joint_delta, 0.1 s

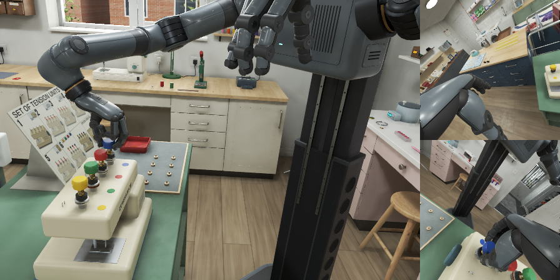R joints 53 39 -45 61 97 -103 -112, 575 -228 248, 1 1 -100, -74 67 0, 25, tips 17 23 124, 25 64 125, 6 64 125, -13 40 67. L joints 37 67 -12 127 61 -95 48, 548 257 542, 0 0 -100, -100 0 0, 96, tips 17 13 122, 29 -106 123, 6 -107 125, -18 -107 121. Torso joints 864. Camera 858 515 597, -59 -70 -40, -78 62 6

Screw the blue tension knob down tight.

R464529530549511549594483t501513497i499491498m500497498r500500499 L502500499502500498502500
